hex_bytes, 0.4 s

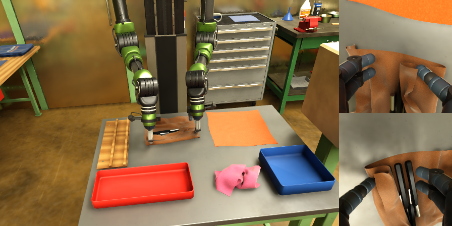R -108 671 879, -4 94 34, -5 -34 94, 60, tips 0 -39 146, 12 38 147, -12 38 146. L 90 678 948, -4 94 33, 12 34 -93, 59, tips 0 39 145, 12 -38 147, -12 -37 146. Base. Camera 1560, -2 54 84, 100 4 0

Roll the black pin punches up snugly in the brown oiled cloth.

80382F7EC80080080085B8008008008008008008008008007FE7E080880080080086D800800800800800800800800800800800800
